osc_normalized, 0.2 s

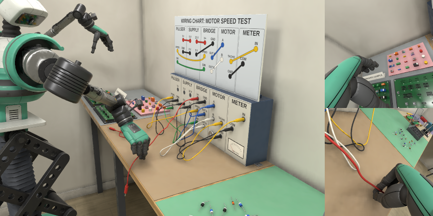R 279 -457 20, 7 1 -100, 4 -100 0, 0, tips 14 41 124, 18 49 125, 6 43 67, -10 40 59, -21 40 54. L 512 113 353, 0 0 -100, -100 0 0, 96, tips 15 12 123, 21 -106 124, 4 -106 125, -13 -107 122, -28 -104 102. Base. Camera -320 -1164 510, 67 67 -31, 70 -71 -1

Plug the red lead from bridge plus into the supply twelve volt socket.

[0.040, 0.002, 0.095, 0.000, 0.001, -0.041, 1.00, 0.007, 0.019, -0.009, 0.005, -0.012, -0.005, 0.000, 0.000, -0.017, 0.000, 0.006, -0.010, -0.001, 0.005, -0.013, 0.000, 0.000, 0.000, 0.000, 0.000, 0.000, -1.00, 0.000, 0.000, 0.000, 0.000, 0.000, 0.000, 0.000, 0.000, 0.000, 0.000, 0.000, 0.000, 0.000, 0.000, 0.000, 0.000, 0.000, 0.000]
